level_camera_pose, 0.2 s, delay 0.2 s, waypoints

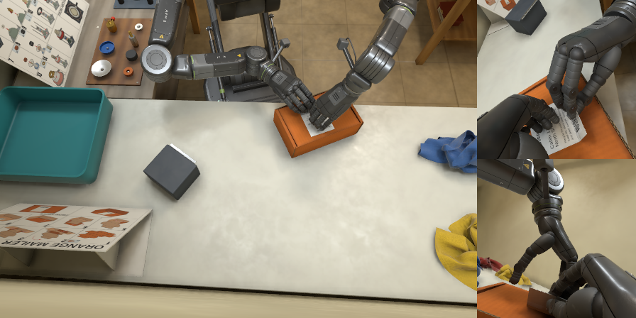R 182 849 524, 68 55 -49, 19 -78 -60, 0, tips 17 46 123, 21 55 126, 4 55 124, -13 50 120, -27 52 109. L 231 848 495, 18 97 16, 88 -23 43, 69, tips 15 -5 125, 21 -89 125, 4 -88 125, -12 -90 121, -27 -92 108. Base. Camera 1709, -4 93 38, 100 4 0
R545712381568555451519422440000t500500500i500500500m500500500r500500500l500500500 L558712374518597516588477543069t500500500i500500500m500500500r500500500l500500500 B500500500

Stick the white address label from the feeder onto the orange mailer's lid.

R545712381568555452519423440000t502521489i499482492m501497499r501495498l500499500 L558714374519597518587475543075i499494499m500493501r500501500
